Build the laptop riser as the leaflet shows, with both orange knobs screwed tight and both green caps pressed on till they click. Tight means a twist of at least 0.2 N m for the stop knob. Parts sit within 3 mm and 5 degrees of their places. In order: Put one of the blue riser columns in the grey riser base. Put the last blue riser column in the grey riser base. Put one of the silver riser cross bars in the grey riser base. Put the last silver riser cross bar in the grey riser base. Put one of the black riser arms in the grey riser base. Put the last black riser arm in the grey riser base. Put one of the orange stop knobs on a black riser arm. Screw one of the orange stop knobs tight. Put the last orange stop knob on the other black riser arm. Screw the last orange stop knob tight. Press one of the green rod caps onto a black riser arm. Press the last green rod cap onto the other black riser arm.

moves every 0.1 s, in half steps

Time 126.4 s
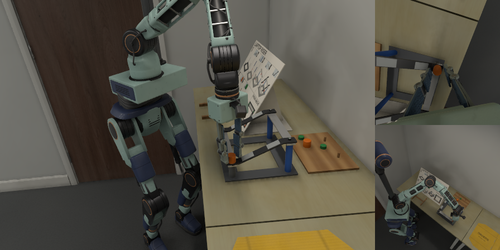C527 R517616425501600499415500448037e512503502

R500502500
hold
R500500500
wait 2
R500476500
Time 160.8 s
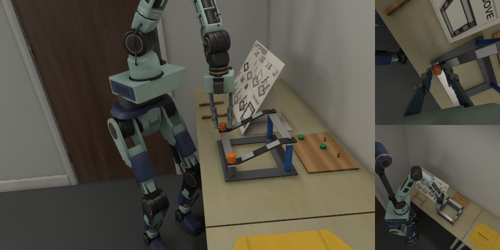C527 R518616475501600500599499490035e493476522

R500500500498394501500
R498500501500394500500
R500500500500394500500
R499500498500394500500
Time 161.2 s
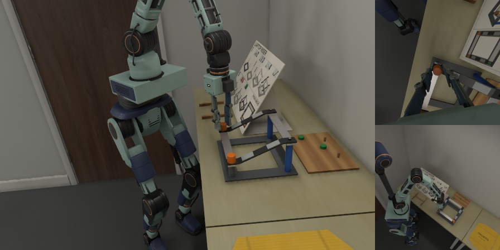C527 R518616475500600500583500556035e488474517

R498500501500394500500
R500500500500396500500
R500500500500396500500
R499498498500394500500
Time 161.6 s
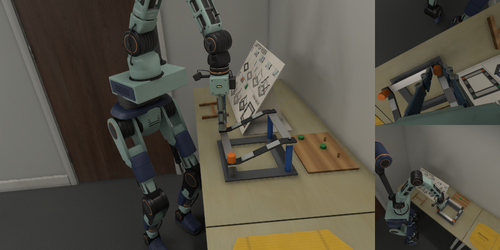C527 R517616475500600500508500600035e483474512

R499498498499394498500
R500500500499394498500
R500502500498394501500
R500502500498394501500
